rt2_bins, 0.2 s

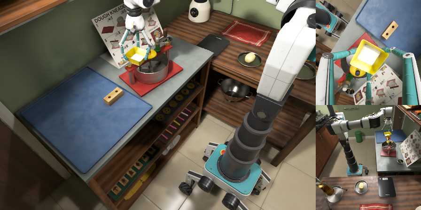R 601 103 1047, 4 5 -100, 99 13 4, 88, tips 0 -46 199, 46 28 199, -44 27 199. Base. Camera -15 664 1677, 42 -47 -78, -78 -63 -5

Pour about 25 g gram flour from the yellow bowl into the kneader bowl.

0 129 127 128 152 110 127 149 128 128 128 128 128 128 128 128 128 128 128 128
